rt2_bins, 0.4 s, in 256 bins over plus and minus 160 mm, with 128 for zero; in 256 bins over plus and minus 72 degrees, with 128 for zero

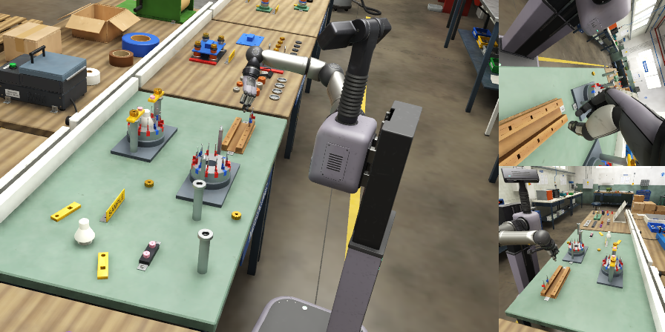R 463 -249 145, 22 14 -97, -49 87 1, 5, tips 13 27 104, 13 52 105, 5 37 63, -9 34 56. Base. Camera -157 1504 1000, 27 -82 -51, -92 -37 11

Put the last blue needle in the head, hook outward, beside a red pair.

0 130 71 100 128 128 103 239 128 128 128 128 128 128 128 128 128 128 128 128 128 128 128
